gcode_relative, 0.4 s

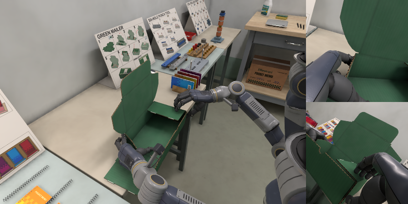R 449 -126 865, 52 43 -74, 57 47 67, 50, tips 15 14 124, 21 79 125, 3 79 125, -12 80 121, -27 82 109. L 536 95 824, 29 -83 -48, -95 -20 -24, 96, tips 20 13 123, 24 -108 123, 6 -106 125, -10 -40 66, -22 -39 60. Base. Camera 211 514 1402, 42 -69 -59, -86 -52 0

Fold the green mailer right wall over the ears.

T1 G91 G1 X3.1 Y2.2 Z-2.7 A2.1 B-2.0 C6.5 S48.3
